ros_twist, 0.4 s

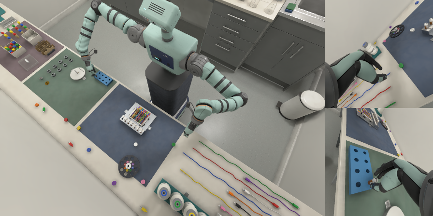R 395 -461 56, 0 0 -100, 70 71 0, 21, tips 13 22 105, 20 56 106, 5 56 105. L 403 397 191, 0 0 -100, -100 -9 0, 7, tips 13 -25 104, 13 -53 106, 6 -37 62. Base. Camera 629 411 1012, -30 -24 -92, -59 81 -2

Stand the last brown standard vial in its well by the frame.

right_twist: {linear: {x: 0.000, y: 0.000, z: -0.011}, angular: {x: -0.02, y: 0.01, z: 0.00}}
right_gripper: {position: 0.022}
right_thumb: {thumb_x: 0.000, thumb_y: 0.000, thumb_z: 0.000}
right_index: {index_x: 0.000, index_y: 0.000, index_z: 0.000}
right_middle: {middle_x: 0.000, middle_y: 0.000, middle_z: 0.000}
left_twist: {linear: {x: 0.000, y: 0.000, z: 0.000}, angular: {x: 0.00, y: 0.00, z: 0.00}}
left_gripper: {position: 0.007}
left_thumb: {thumb_x: 0.000, thumb_y: 0.000, thumb_z: 0.000}
left_index: {index_x: 0.000, index_y: 0.000, index_z: 0.000}
left_middle: {middle_x: 0.000, middle_y: 0.000, middle_z: 0.000}
cmd_vel: {linear: {x: 0.000, y: 0.000}, angular: {z: 0.000}}
